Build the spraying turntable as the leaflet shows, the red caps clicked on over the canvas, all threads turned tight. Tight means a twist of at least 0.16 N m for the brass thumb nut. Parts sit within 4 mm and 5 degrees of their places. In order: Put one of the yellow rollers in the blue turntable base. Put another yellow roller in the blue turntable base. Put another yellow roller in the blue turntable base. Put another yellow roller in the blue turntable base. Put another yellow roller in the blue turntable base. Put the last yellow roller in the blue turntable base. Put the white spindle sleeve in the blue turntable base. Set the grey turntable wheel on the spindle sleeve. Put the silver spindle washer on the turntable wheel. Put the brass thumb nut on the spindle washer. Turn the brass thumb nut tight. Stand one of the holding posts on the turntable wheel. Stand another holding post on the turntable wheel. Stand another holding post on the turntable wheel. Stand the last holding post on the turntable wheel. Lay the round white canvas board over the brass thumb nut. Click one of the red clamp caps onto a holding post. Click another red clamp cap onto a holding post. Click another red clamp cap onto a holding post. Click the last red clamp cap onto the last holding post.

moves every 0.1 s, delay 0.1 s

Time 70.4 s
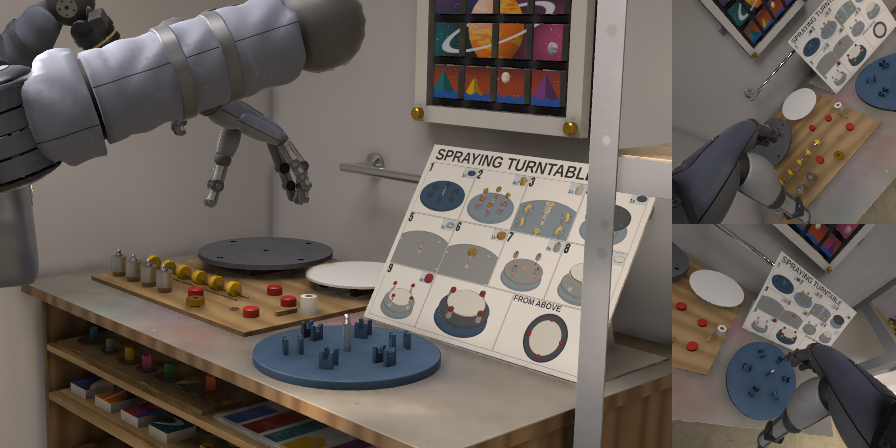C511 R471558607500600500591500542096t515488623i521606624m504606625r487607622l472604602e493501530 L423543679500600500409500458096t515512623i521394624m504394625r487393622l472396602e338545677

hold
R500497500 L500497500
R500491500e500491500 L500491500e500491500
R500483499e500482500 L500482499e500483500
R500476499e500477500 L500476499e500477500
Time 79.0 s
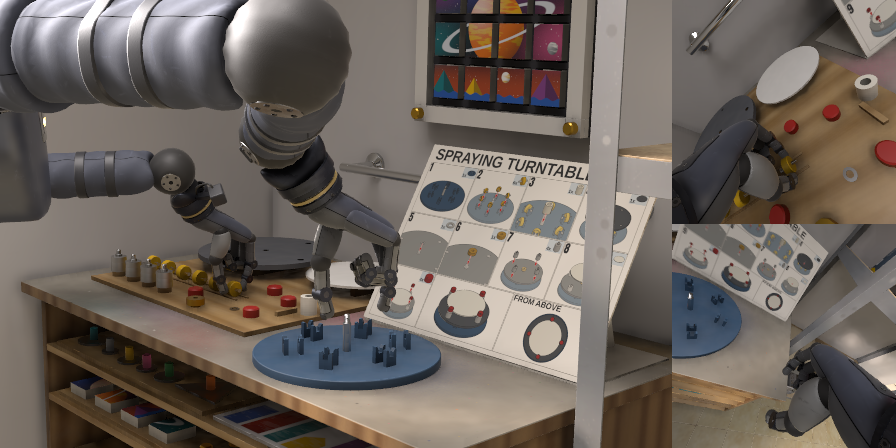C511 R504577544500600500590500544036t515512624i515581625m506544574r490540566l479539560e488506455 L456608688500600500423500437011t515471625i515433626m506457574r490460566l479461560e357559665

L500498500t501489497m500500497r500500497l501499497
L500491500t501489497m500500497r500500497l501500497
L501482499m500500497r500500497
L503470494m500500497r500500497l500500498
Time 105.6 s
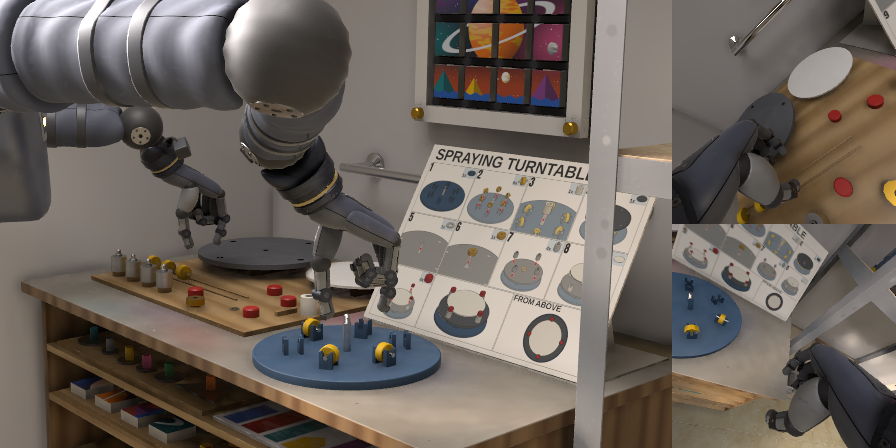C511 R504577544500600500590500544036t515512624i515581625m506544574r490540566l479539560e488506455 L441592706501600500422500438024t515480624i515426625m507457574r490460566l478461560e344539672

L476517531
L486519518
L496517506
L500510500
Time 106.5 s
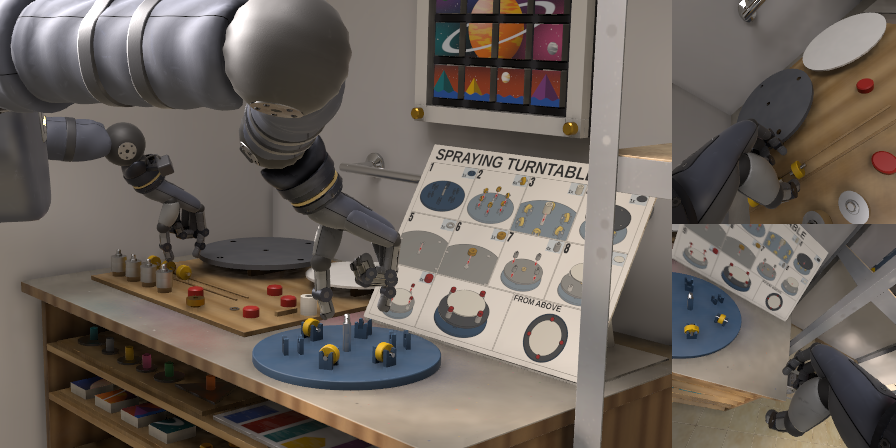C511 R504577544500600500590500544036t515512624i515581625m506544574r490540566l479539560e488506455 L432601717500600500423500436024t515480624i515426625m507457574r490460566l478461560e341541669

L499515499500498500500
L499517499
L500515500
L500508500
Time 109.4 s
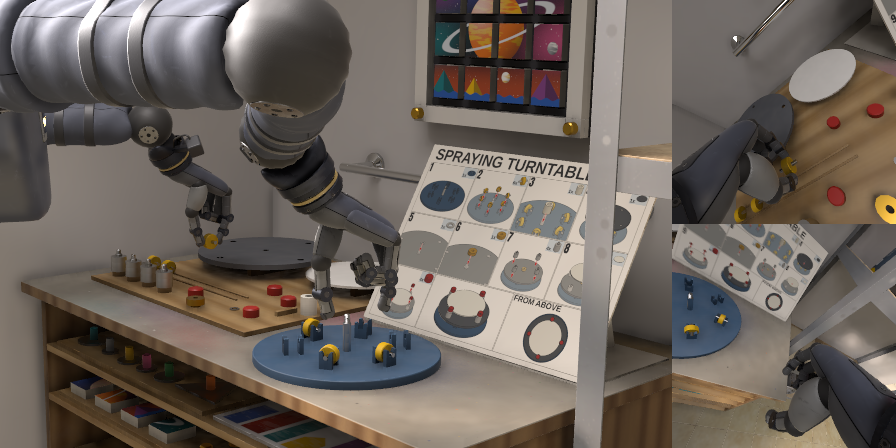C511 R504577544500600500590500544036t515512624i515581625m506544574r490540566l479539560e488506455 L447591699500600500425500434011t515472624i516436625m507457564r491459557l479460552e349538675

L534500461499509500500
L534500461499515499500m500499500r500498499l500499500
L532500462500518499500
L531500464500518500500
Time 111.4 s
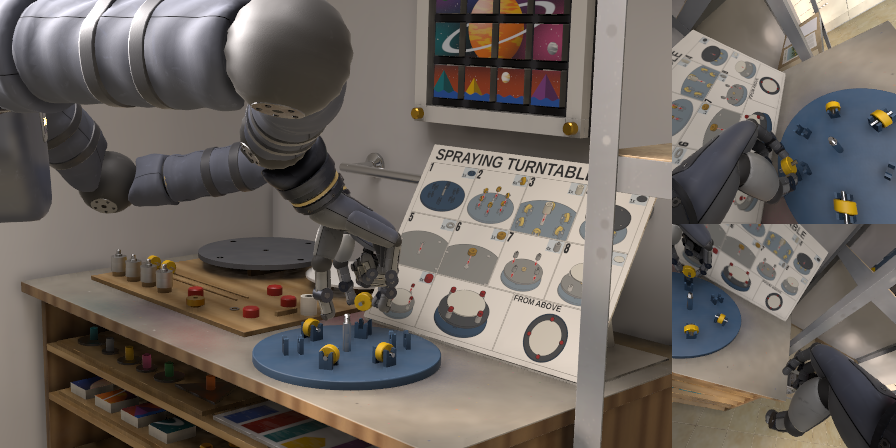C511 R504577544500600500590500544036t515512624i515581625m506544574r490540566l479539560e488506455 L509599629500600500406500534012t515472624i516436625m507455563r490457556l478458551e412562662

hold
hold
L500503501500499500500
L499508502500497500500
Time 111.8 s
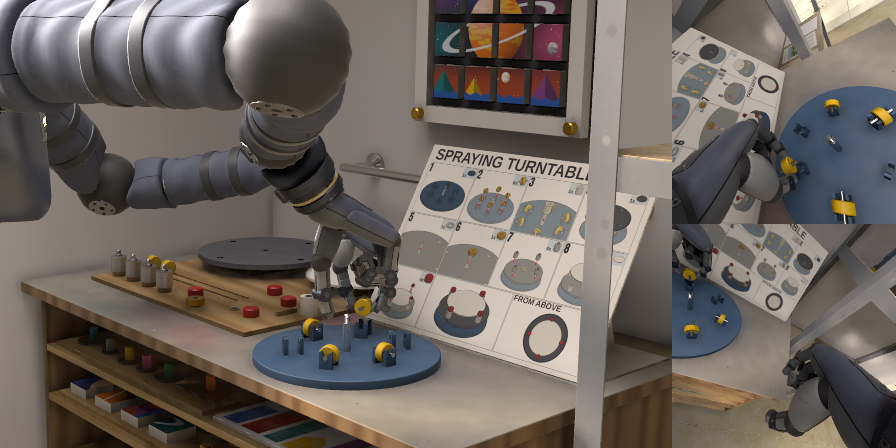C511 R504577544500600500590500544036t515512624i515581625m506544574r490540566l479539560e488506455 L509599629500600500406500534012t515472624i516436625m507455563r490457556l478458551e411563662

L499511501
L500511500
L500511500
L500509500
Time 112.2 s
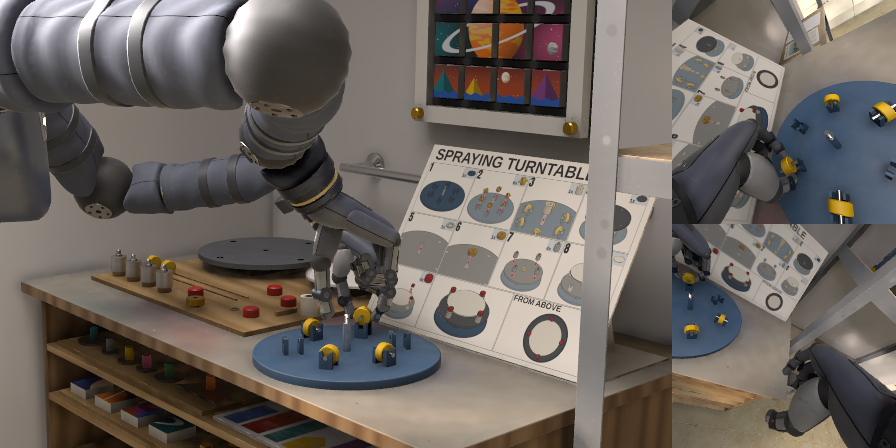C511 R504577544500600500590500544036t515512624i515581625m506544574r490540566l479539560e488506455 L509604630500600500405500531012t515472624i516436625m507455563r490457556l478458551e410564661

L500505500
hold
hold
hold
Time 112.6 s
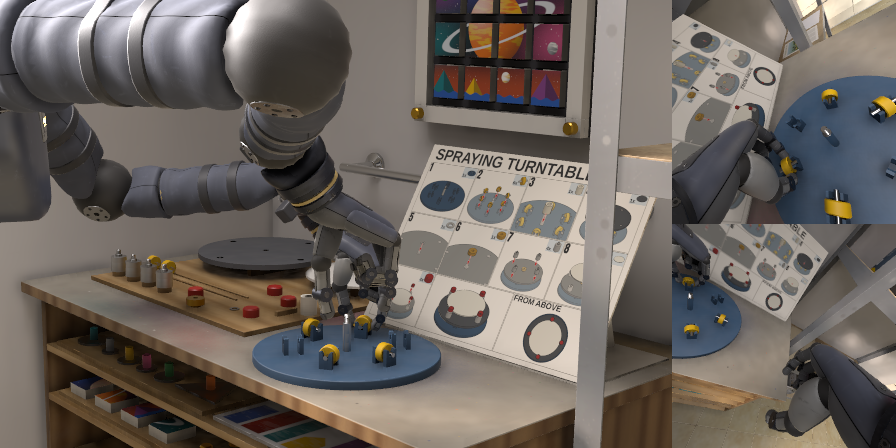C511 R504577544500600500590500544036t515512624i515581625m506544574r490540566l479539560e488506455 L509606630500600500405500531012t515472624i516436625m507455563r490457556l478458551e410565660

Lt501495499i500505499
Lt499500500i500501500
L500500500t500501500i500498500
Lt500503500i501497500
Lt500504500i500496500
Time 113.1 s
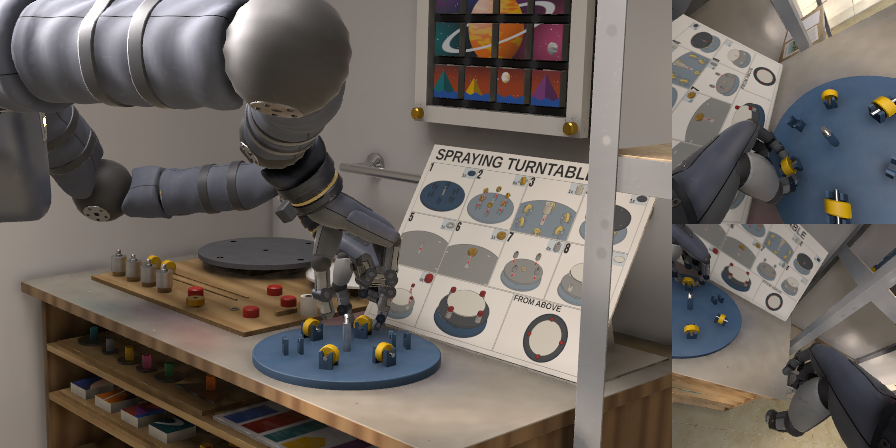C511 R504577544500600500590500544036t515512624i515581625m506544574r490540566l479539560e488506455 L509606630500600500405500531014t515473624i515434625m507455563r490457556l478458551e410565660

Lt500504500i500496500
Lt500503500m500501505r500502504l501502503
Lt500502500i499498500m500501506r500501504l500501503
Lm500500506r500502507l501502505
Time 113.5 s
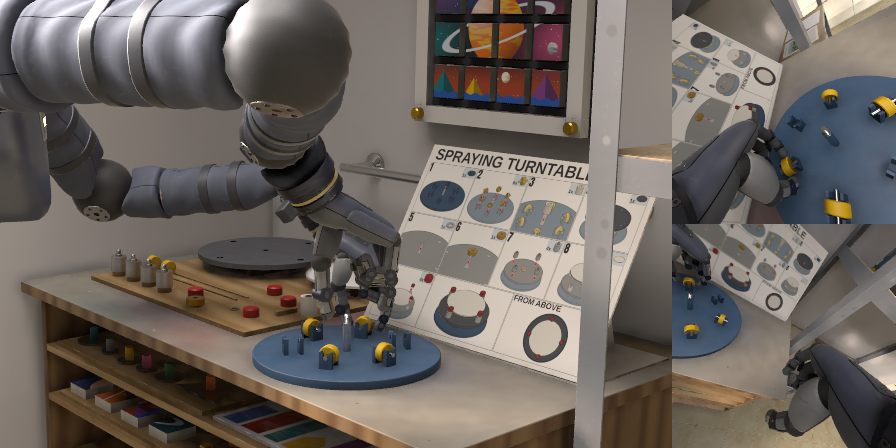C511 R504577544500600500590500544036t515512624i515581625m506544574r490540566l479539560e488506455 L509606630500600500405500531020t515477624i516430625m507455564r490458557l478458552e410565660

Li499499500m499500506l500501503
L500495500t500502500i500497500m499501505r500500503
L500488500r500500502l500500502
L497478504500498500500m500500502r500500502
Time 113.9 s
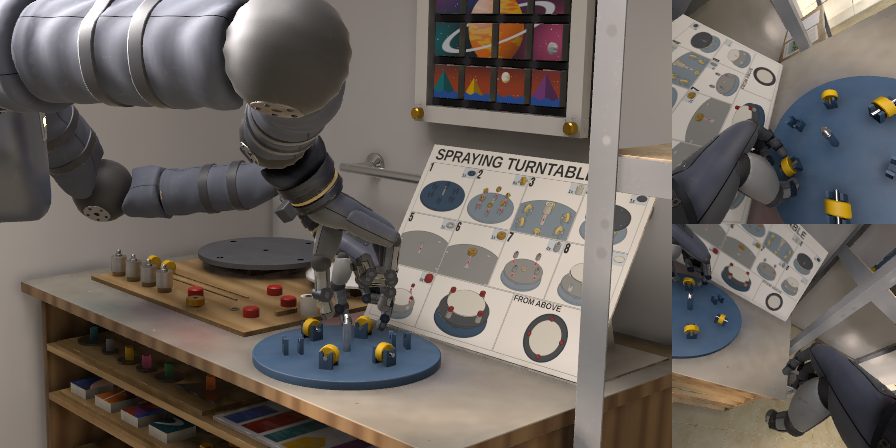C511 R504577544500600500590500544036t515512624i515581625m506544574r490540566l479539560e488506455 L509606630500600500405500531022t515478624i515428625m506456572r490459563l478460556e410565660

L491470510500495500500
L483471518500490500500r500500502l500500502
L474481528500485500500
L469491534500483500500
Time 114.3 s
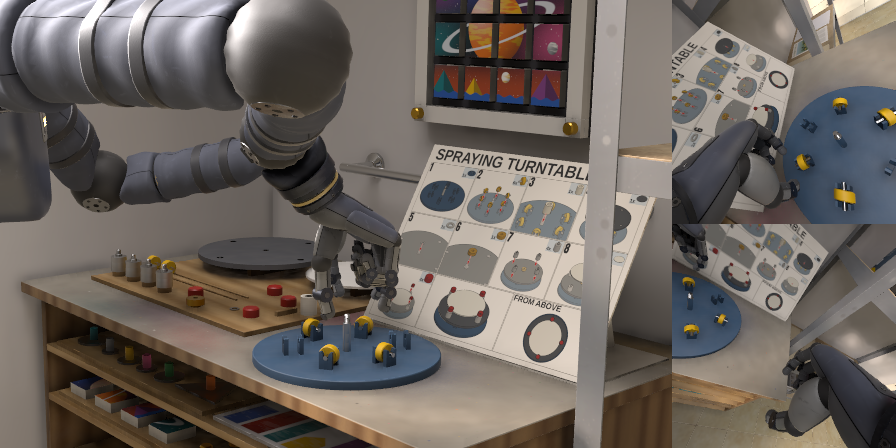C511 R504577544500600500590500544036t515512624i515581625m506544574r490540566l479539560e488506455 L505594634500600500403500523024t515480624i515426625m506456574r490459565l478460558e407561665

L469497535500483501500
L471499533500483501500
L472500531500483500500
L472500531500482500500
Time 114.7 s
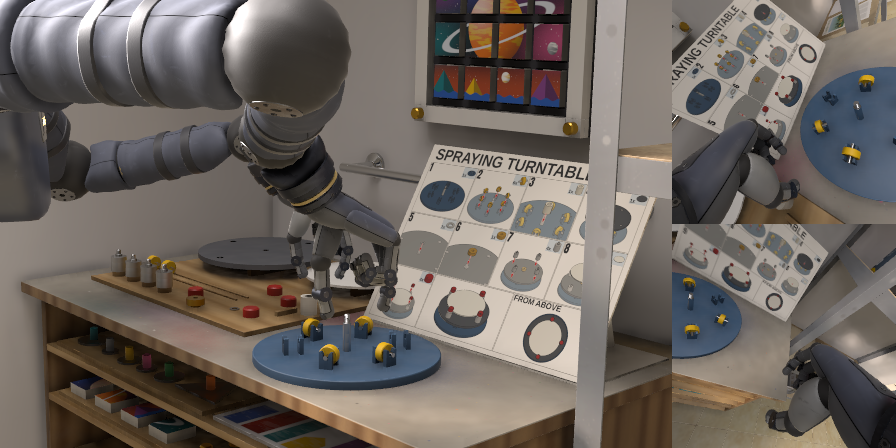C511 R504577544500600500590500544036t515512624i515581625m506544574r490540566l479539560e488506455 L491592649500600500400500497024t515480624i515426625m506456574r490459566l478460559e392558671

L472500531500482500500
L473501531500483500500
L473501531500483501500
L471500532500482501500
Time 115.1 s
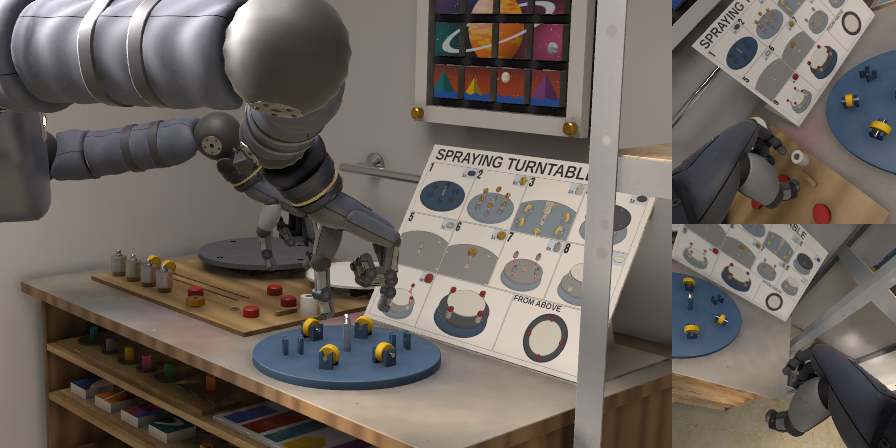C511 R504577544500600500590500544036t515512624i515581625m506544574r490540566l479539560e488506455 L479592663501600500404501471024t515480624i515426625m506456574r490459566l478460559e377553675

L470500533500482500500
L469500534500483500500
L467500536501484501500
L466500538501487501500
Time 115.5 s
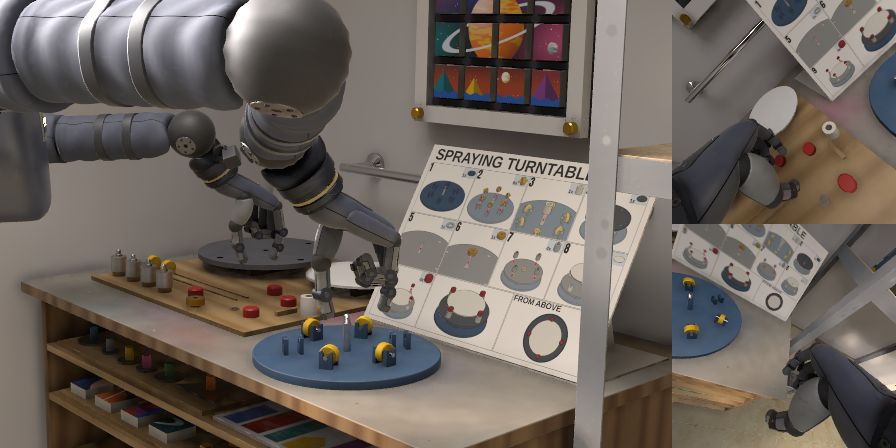C511 R504577544500600500590500544036t515512624i515581625m506544574r490540566l479539560e488506455 L466592677501600500416500446024t515480624i515426625m506456574r490459566l478460559e365545677

L466500538500492500500e469472501
L466500537e469483494
L466500538e470496488
L465500539
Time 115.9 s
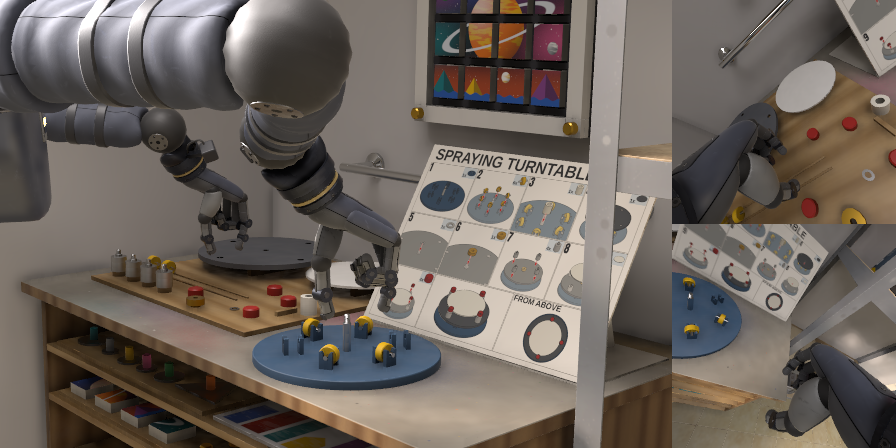C511 R504577544500600500590500544036t515512624i515581625m506544574r490540566l479539560e488506455 L451592694501600500424500436024t515480624i515426625m506456574r490459566l478460559e351534677

L465500539
L465501538
L466501538
L468506535
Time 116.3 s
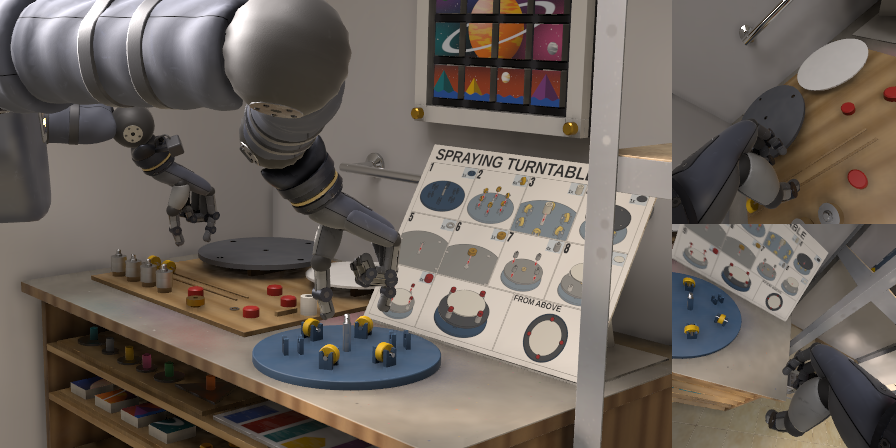C511 R504577544500600500590500544036t515512624i515581625m506544574r490540566l479539560e488506455 L438592709501600500423500436024t515480624i515426625m506456574r490459566l478460559e340537671

L472514531e493497496
L480518523e498498499
L491518511
L498514502
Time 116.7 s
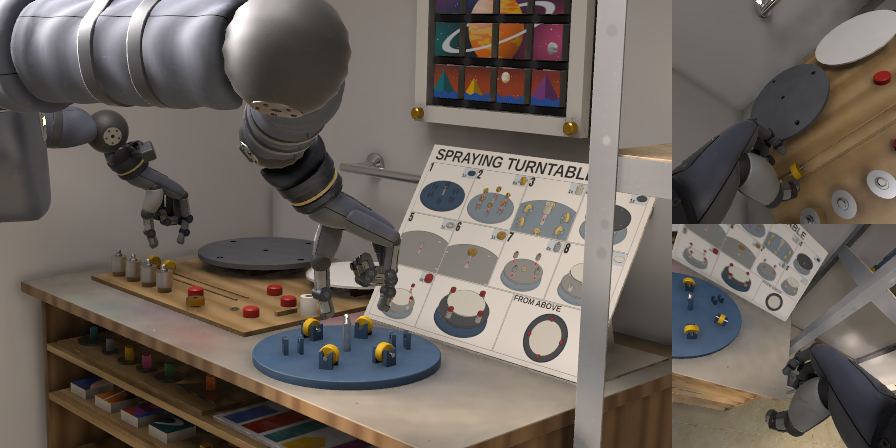C511 R504577544500600500590500544036t515512624i515581625m506544574r490540566l479539560e488506455 L424596723501600500424500436024t515480624i515426625m506456574r490459566l478460559e337536668

hold
L500501499
hold
hold
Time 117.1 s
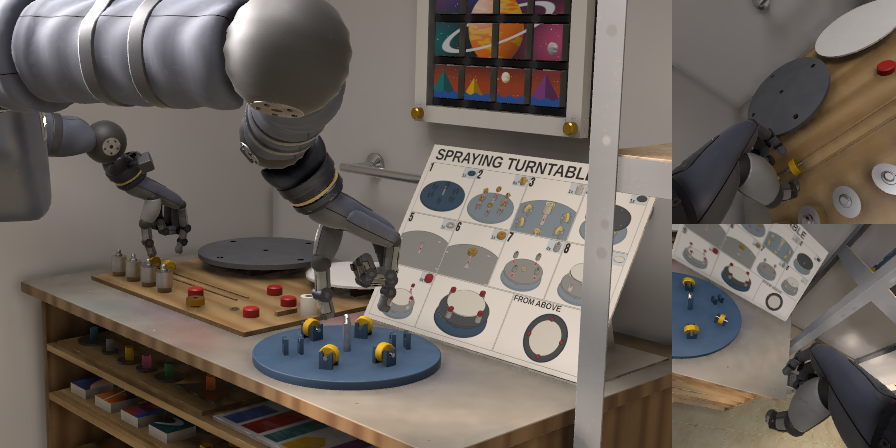C511 R504577544500600500590500544036t515512624i515581625m506544574r490540566l479539560e488506455 L423601725500600500424500436024t515480624i515426625m506456574r490459566l478460559e337537668

L502504502
L502508504500499501500
L502512504
L501515502500499500500
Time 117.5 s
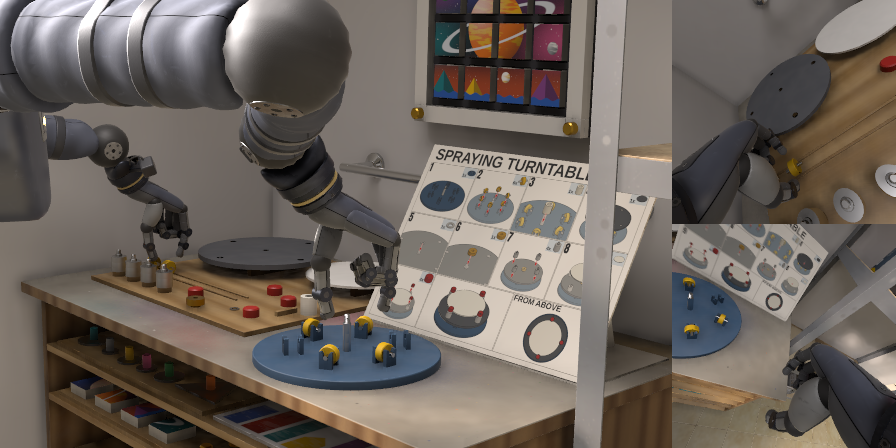C511 R504577544500600500590500544036t515512624i515581625m506544574r490540566l479539560e488506455 L424603726500600500424500435024t515480624i515426625m506456574r490459566l478460559e339537669

L500513501
L500509500
hold
L500501500
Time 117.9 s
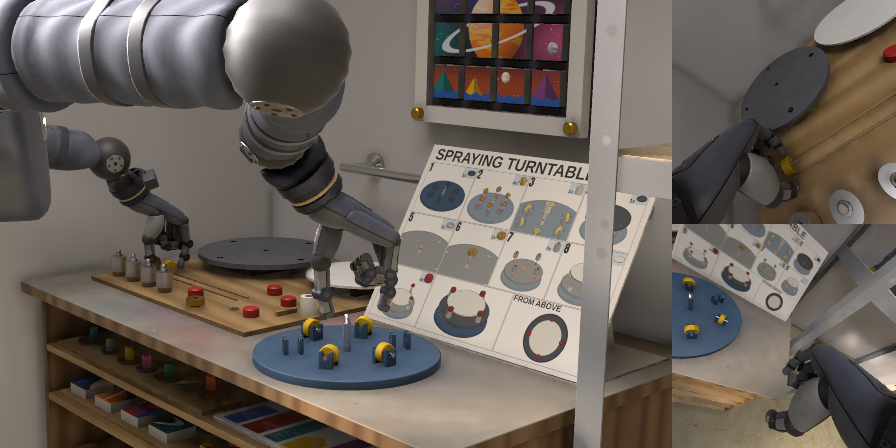C511 R504577544500600500590500544036t515512624i515581625m506544574r490540566l479539560e488506455 L424608726500600500424500434024t515480624i515426625m506456574r490459566l478460559e340539669

hold
Lt500496500i500505500
hold
Lt500496500
Lt500496500i500505500
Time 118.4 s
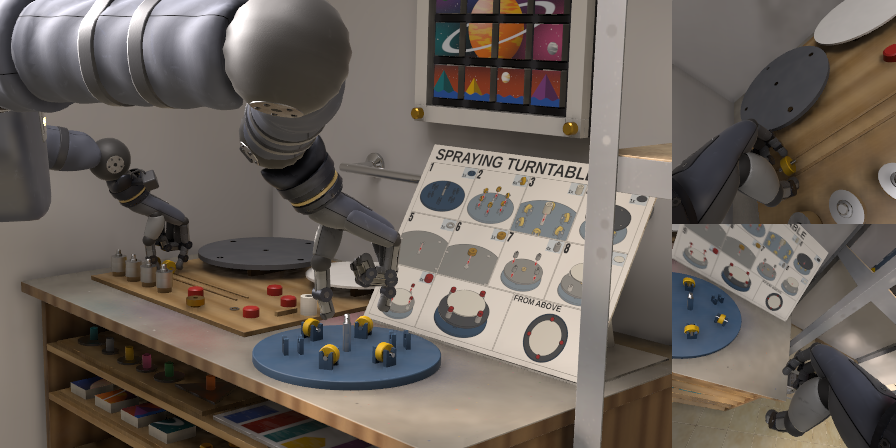C511 R504577544500600500590500544036t515512624i515581625m506544574r490540566l479539560e488506455 L424608726500600500424500434019t515476624i515430625m506456574r490459566l478460559e340539669

hold
Lt500497500i500505500
Lt500497500i500505500
Lt500496500i500505500
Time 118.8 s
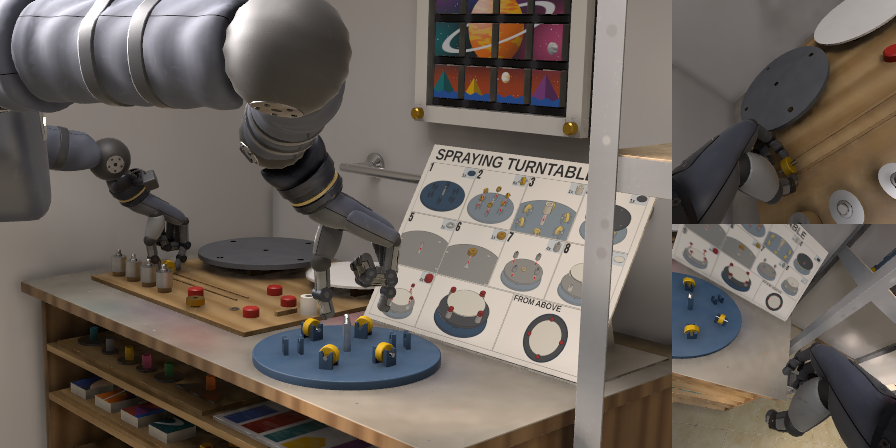C511 R504577544500600500590500544036t515512624i515581625m506544574r490540566l479539560e488506455 L424608726500600500424500434014t515473624i515434625m506456574r490459566l478460559e340539669

Lt500498499i500503499
Lt501494499i501507498m500500498r500500498l501500499
Lt501490497i502511496m500500497r500500497l501500497
Lt501489497m500500497
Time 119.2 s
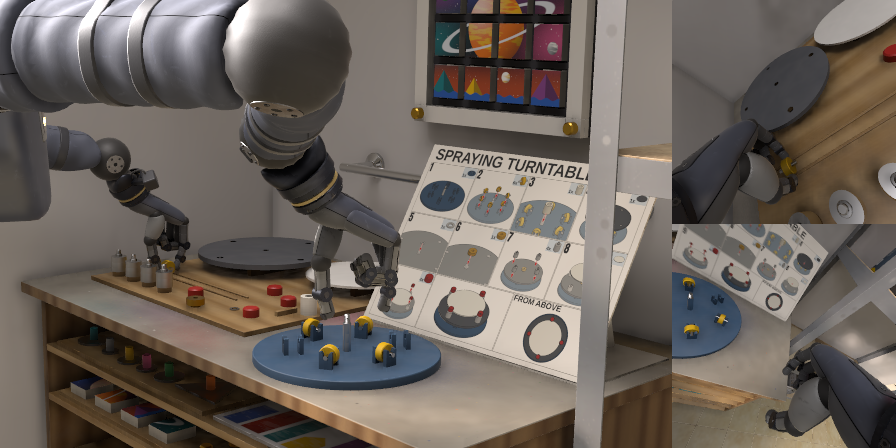C511 R504577544500600500590500544036t515512624i515581625m506544574r490540566l479539560e488506455 L424608726500600500424500434012t515473624i515436625m506456573r490459565l479460559e340539669

L500495500t501488497i501511497m500500497r500500497l501500497
L500487500m500500497r500500497
L502476497m500500497r500500497l500500498
L507465492m500500497r500500497l500500498
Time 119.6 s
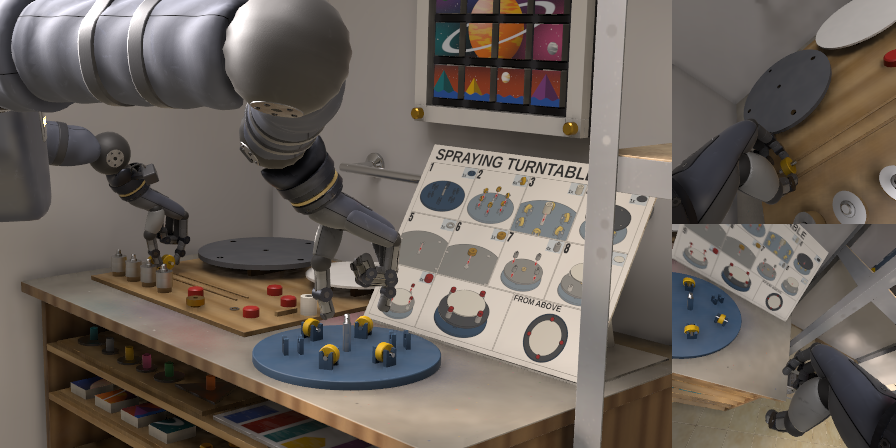C511 R504577544500600500590500544036t515512624i515581625m506544574r490540566l479539560e488506455 L424606726500600500424500434011t515472624i515436625m506456570r490460562l479460556e340538669

L515465483
L525475471m500500497r500499497l500499498e503494505
L532486463e508495508
L534495461m500500497l500499498e514496511
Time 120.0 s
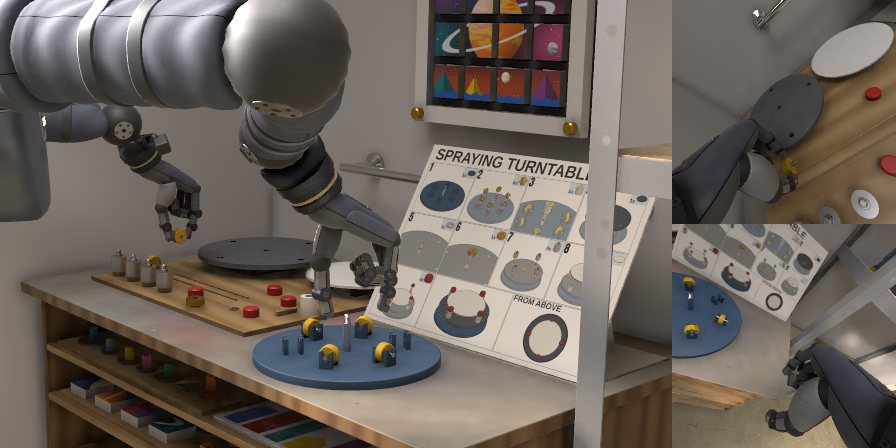C511 R504577544500600500590500544036t515512624i515581625m506544574r490540566l479539560e488506455 L432592717500600500424500434011t515472624i515436625m506456566r490459558l479460553e339536670

L535499460m500499498r499499498e519494514
L535500459e524490517
L534499461500501499500
L532499464500504499500
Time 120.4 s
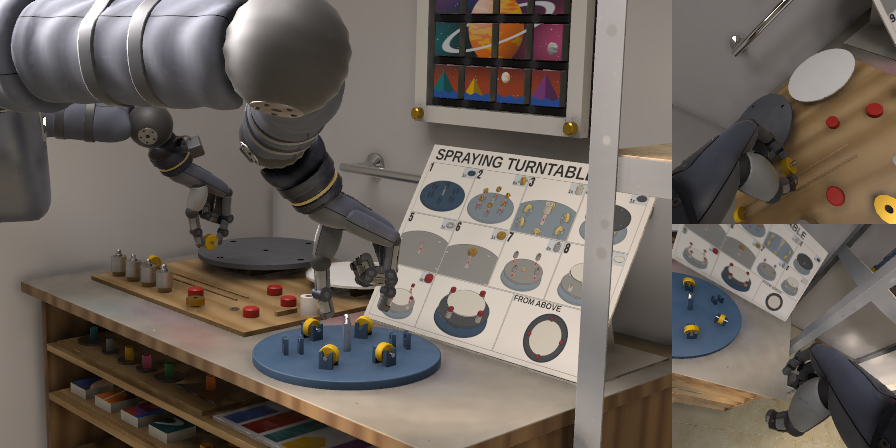C511 R504577544500600500590500544036t515512624i515581625m506544574r490540566l479539560e488506455 L448591699500600500424500435012t515472624i515436625m506455563r490458556l478459551e348533676

L529500467499508500500
L525500470499513500500
L523501472499517500500
L522501473499519500500
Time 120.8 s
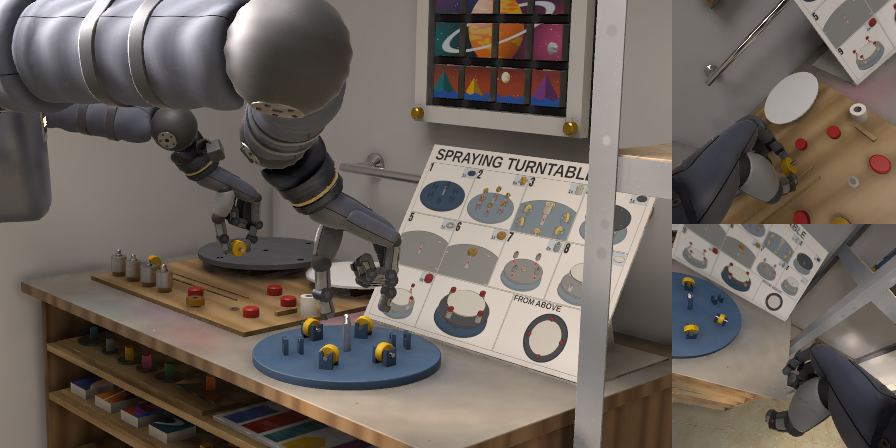C511 R504577544500600500590500544036t515512624i515581625m506544574r490540566l479539560e488506455 L460591685500600500415500447012t515472624i515436625m506455563r490458556l478459551e359529682

L521500476500519499500
L521500477500518499500
L520500477500518500500
L519499478500519500500
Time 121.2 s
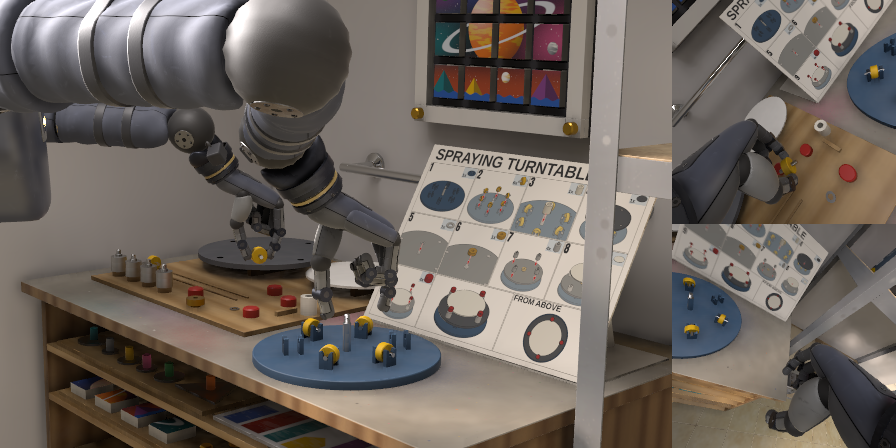C511 R504577544500600500590500544036t515512624i515581625m506544574r490540566l479539560e488506455 L468591676500600500405500469012t515472624i515436625m506455563r490458556l478459551e365537681

L518499479499519500500
L517500479499518500500
L517500480500518499500
L517500480500518499500
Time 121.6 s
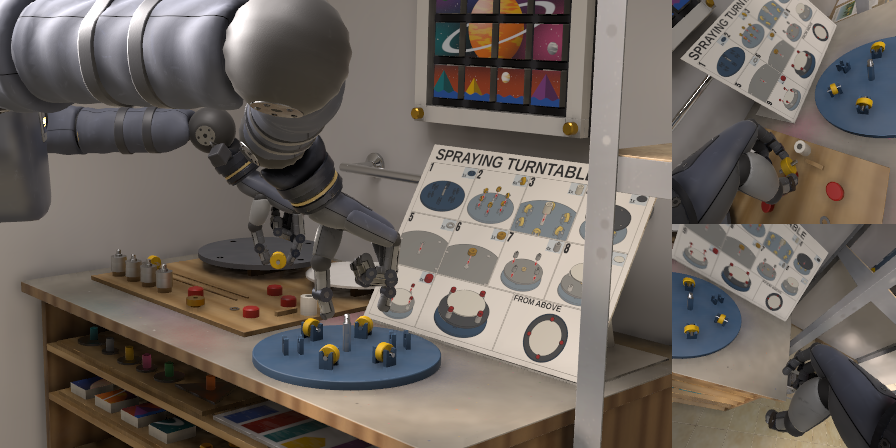C511 R504577544500600500590500544036t515512624i515581625m506544574r490540566l479539560e488506455 L476591666499600500400499497012t515472624i515436625m506455563r490458556l478459551e374543680

L517500480500518500500
L517500480500519500500
L517499481500519500500
L517499481500518500500
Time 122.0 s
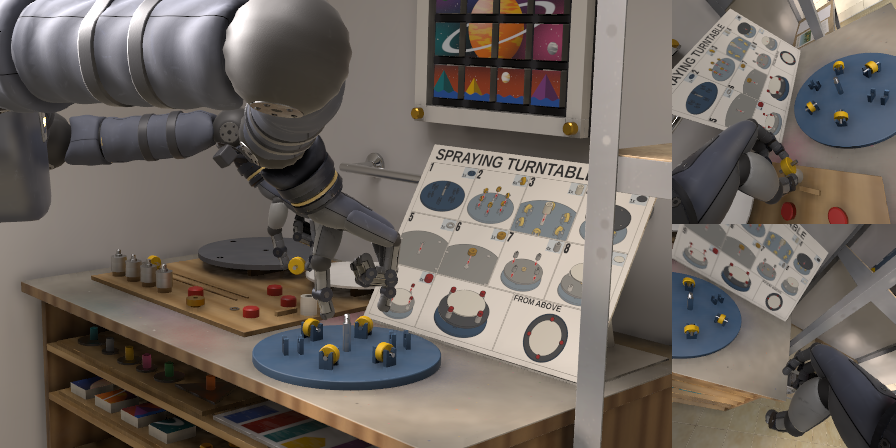C511 R504577544500600500590500544036t515512624i515581625m506544574r490540566l479539560e488506455 L484591657500600500403500526012t515472624i515436625m506455563r490458556l478459551e383548678

L517500480500518500500
L517500480500518500500
L517500480500518500500
L517500480500518499500
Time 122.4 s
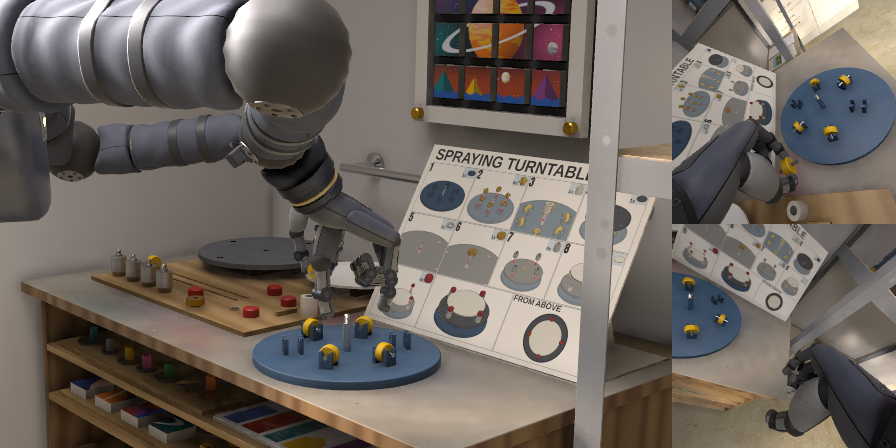C511 R504577544500600500590500544036t515512624i515581625m506544574r490540566l479539560e488506455 L493591647500600500416499554012t515472624i515436625m506455563r490458556l478459551e395552675

L517500480499518499500
L518499480500518500500
L519499479500518500500
L519500478500518500500t500488497m500500499r500499499l500499499
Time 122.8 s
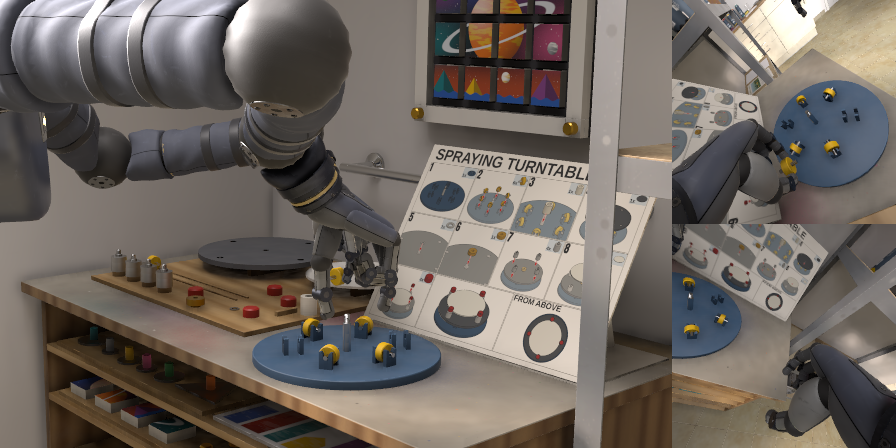C511 R504577544500600500590500544036t515512624i515581625m506544574r490540566l479539560e488506455 L500591640500600500432500573012t515472624i515436625m506455563r490458556l478459551e408554671

L519500477500518500500
L520499477500518500500
L521500476500518500500
L522501474500519500500
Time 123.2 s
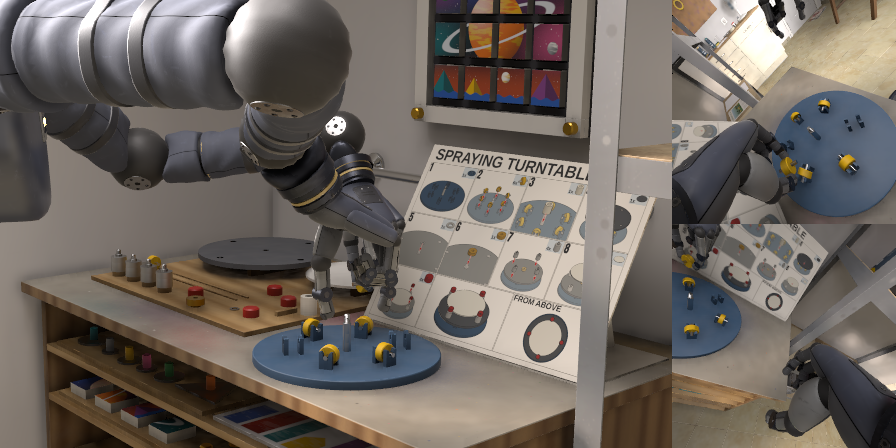C511 R504577544500600500590500544036t515512624i515581625m506544574r490540566l479539560e488506455 L508591630500600500455500589012t514472624i515436625m506455562r490457556l478458550e423553663

L522504474500517500500
L523510474500513499500
L519515478500509499500
L510518488
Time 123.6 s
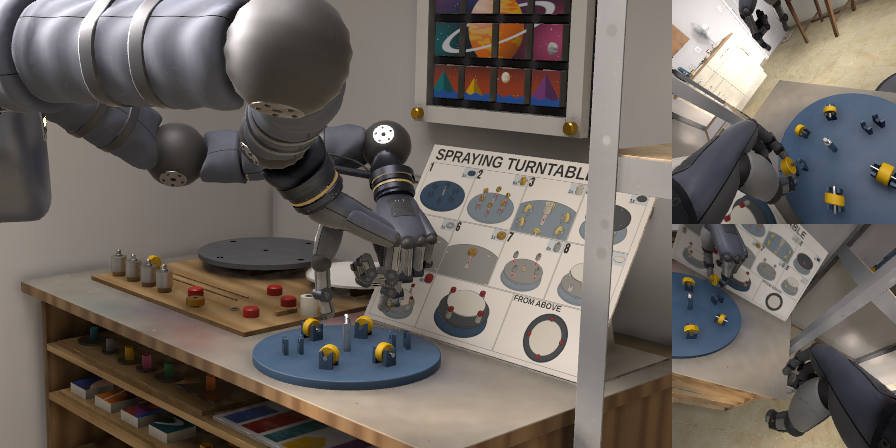C511 R504577544500600500590500544036t515512624i515581625m506544574r490540566l479539560e488506455 L518593618500600500478500598012t514472624i515436625m506455562r490457556l478458550e439550651

L503515497
L499508501
hold
L500500500
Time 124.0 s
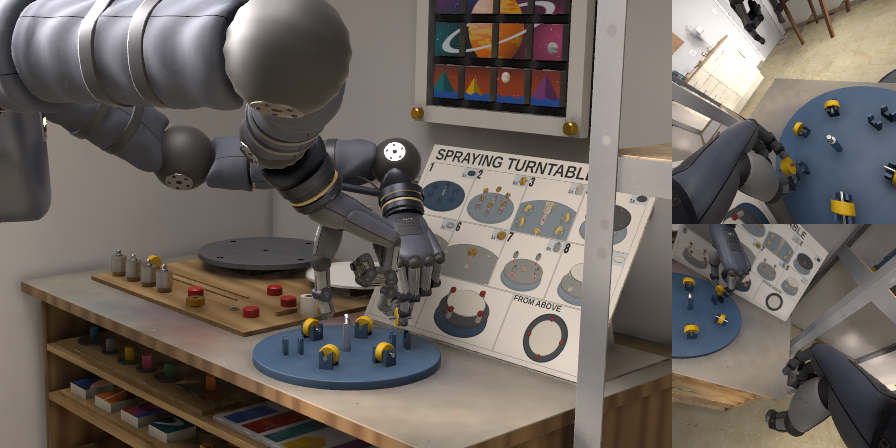C511 R504577544500600500590500544036t515512624i515581625m506544574r490540566l479539560e488506455 L521599615500600500482500598012t514472624i515436625m506455562r490457556l478458550e442550646

hold
hold
L500503500
L500508500500499500500
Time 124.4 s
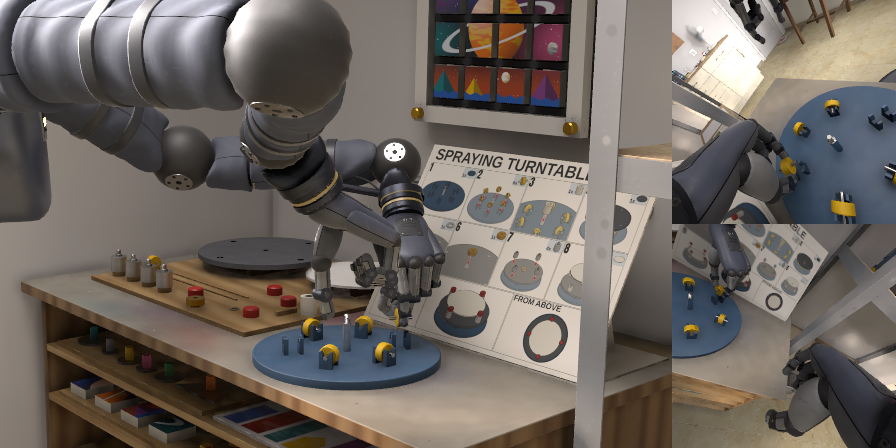C511 R504577544500600500590500544036t515512624i515581625m506544574r490540566l479539560e488506455 L521600615500600500482500598012t514472624i515436625m506455562r490457556l478458550e442550646

L500511500
L500511500
L500511499
L500510500
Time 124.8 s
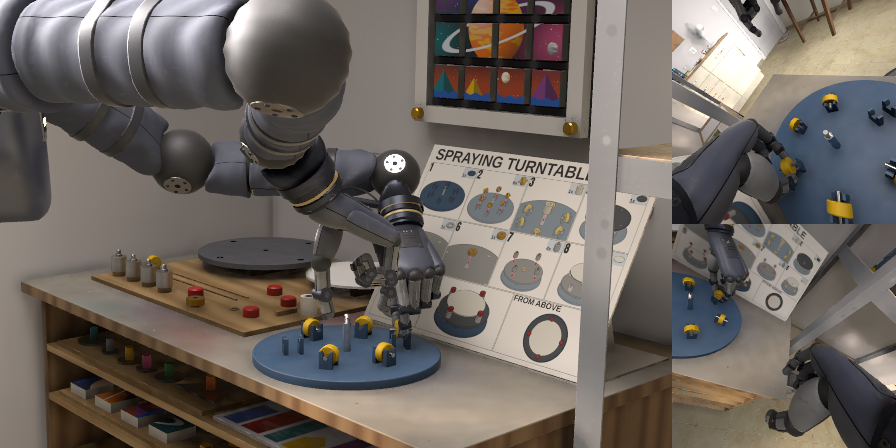C511 R504577544500600500590500544036t515512624i515581625m506544574r490540566l479539560e488506455 L521604615500600500481500598012t514472624i515436625m506455562r490457556l478458550e442551645

hold
L500501500
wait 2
Lt501491498i501508498
Lt500497499i500503499
Lt500501500i500499500
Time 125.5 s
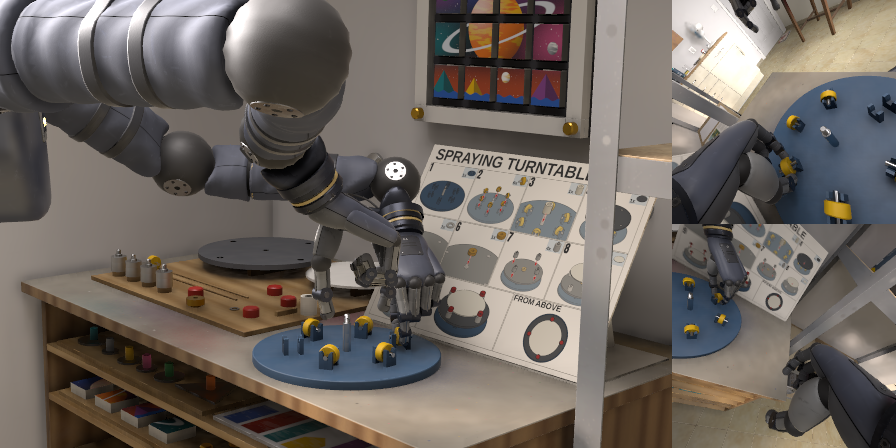C511 R504577544500600500590500544036t515512624i515581625m506544574r490540566l479539560e488506455 L521606615500600500481500598012t514472624i515436625m506455562r490457556l478458550e442552644

Lt500502500i500498500
Lt500503500i500497500
Lt500504500i500496500
Lt500504500i500495500m500501505r500500503l500502504
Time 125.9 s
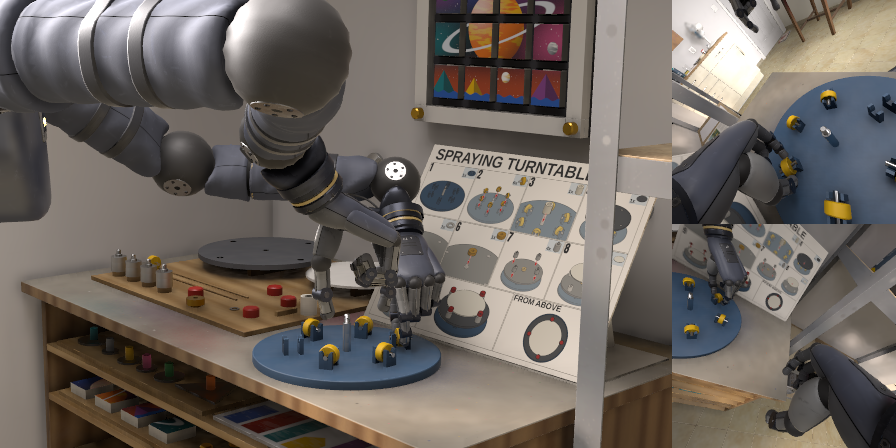C511 R504577544500600500590500544036t515512624i515581625m506544574r490540566l479539560e488506455 L521606615500600500481500598015t514474624i515433625m506455562r490457556l478458550e442552644

Lt501503500i500496500m500501506r500501504l500501503
Lm500500507r500502507l501502506
Lm500500506r500501503l501501502
L499499500t500502500i500498500m500500502r500500502l500500502
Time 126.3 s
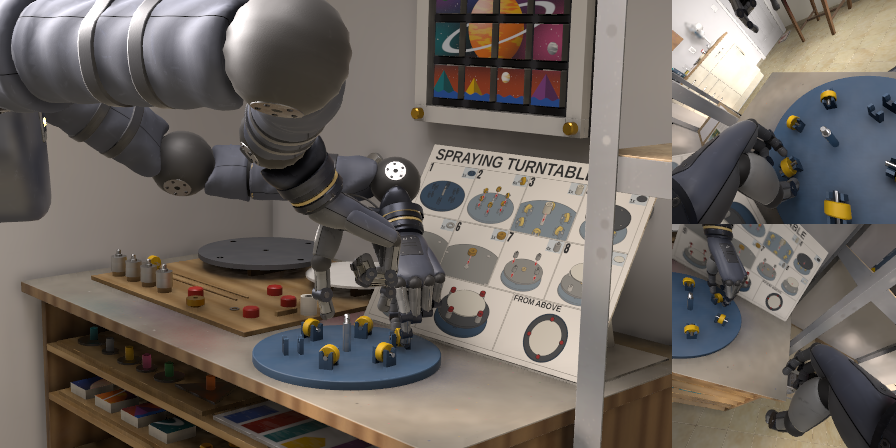C511 R504577544500600500590500544036t515512624i515581625m506544574r490540566l479539560e488506455 L521606615500600500481500598021t515478624i515428625m506456568r490459560l478460554e442552644

L499492500m500500502r500500502l500500502
L499483501500499500500m500500502
L495473506500496500500r500500502
L490470512500492500500m500500502r500500502l501500502
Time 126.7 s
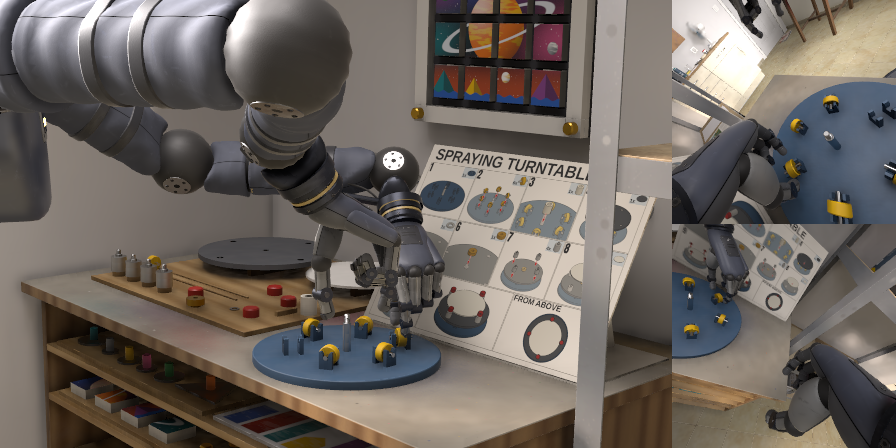C511 R504577544500600500590500544036t515512624i515581625m506544574r490540566l479539560e488506455 L521601615500600500480500598024t515480624i515426625m506456572r490459563l478460558e442552646

L484477519500487500500
L479486524500483501500e468504530
L478494525500482501500r500501501e466504528
L480498524500482500500
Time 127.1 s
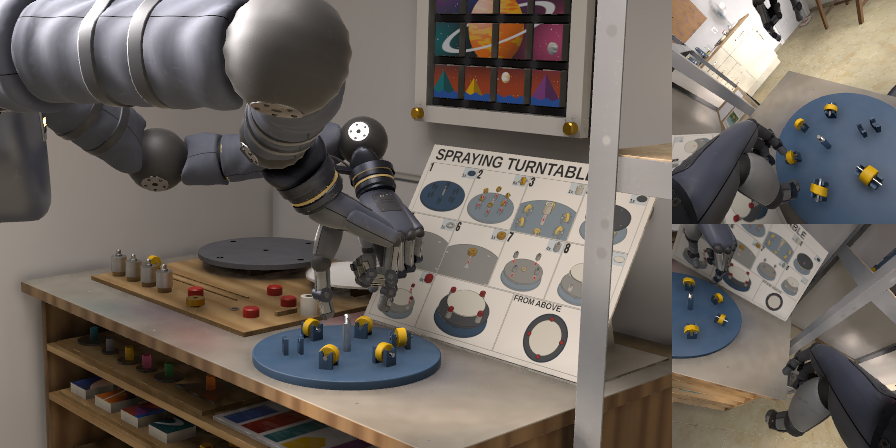C511 R504577544500600500590500544036t515512624i515581625m506544574r490540566l479539560e488506455 L513592624500600500459500591024t515480624i515426625m506456574r490459565l479460559e431552657

L481500523500482500500
L481500522500482500500
L481500522500482500500
L482500522499482500500
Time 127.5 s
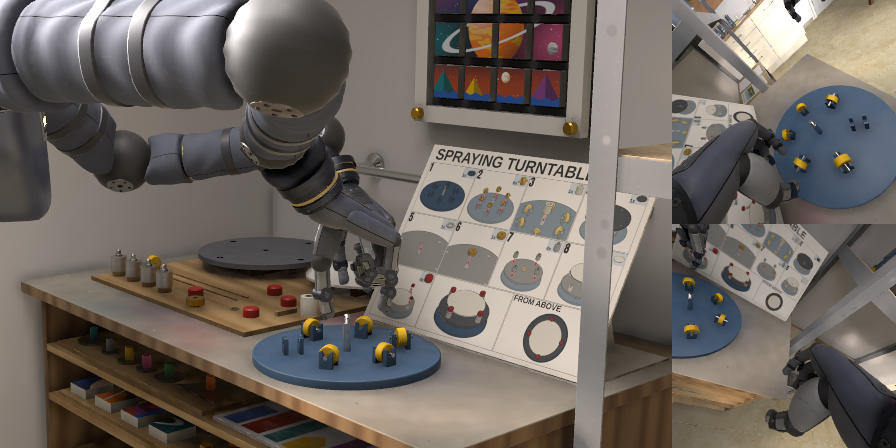C511 R504577544500600500590500544036t515512624i515581625m506544574r490540566l479539560e488506455 L504592634500600500436500577024t515480624i515426625m506456574r490460566l479460559e416554666

L483500521499482500500
L483500520500482500500
L483500520500482500500
L483500520500481500500
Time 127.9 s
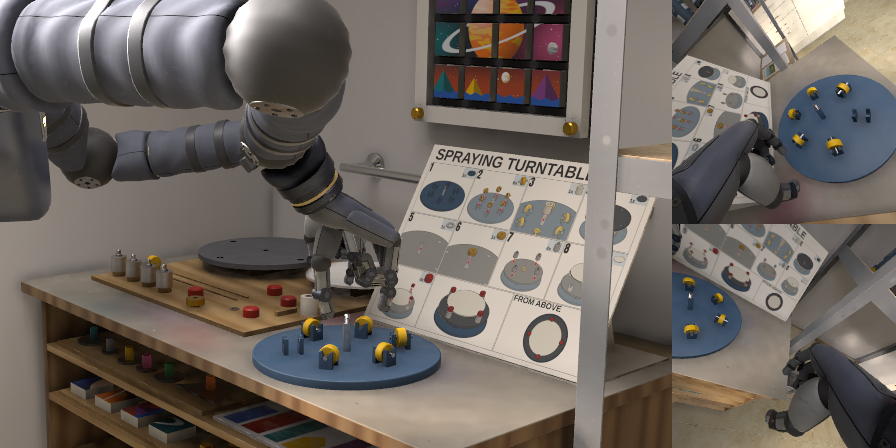C511 R504577544500600500590500544036t515512624i515581625m506544574r490540566l479539560e488506455 L497592644501600500417501556024t515480624i515426625m506456574r490460566l479460559e402554672

L483500520500481501500
L483500519500482501500
L483500519500482500500
L483500520500482500500
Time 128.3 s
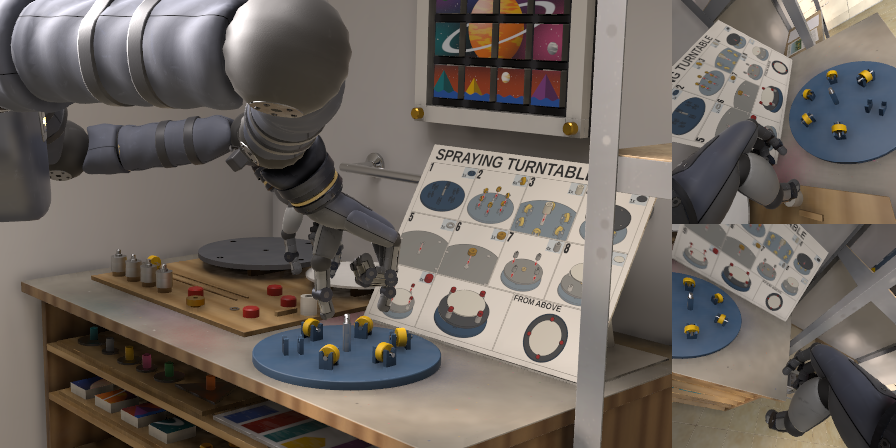C511 R504577544500600500590500544036t515512624i515581625m506544574r490540566l479539560e488506455 L489592652500600500405500530024t515480624i515426625m506456574r490460566l479460559e391551676

L483500520500482500500
L483500520500482500500
L483500520500482500500
L483500520500482500500
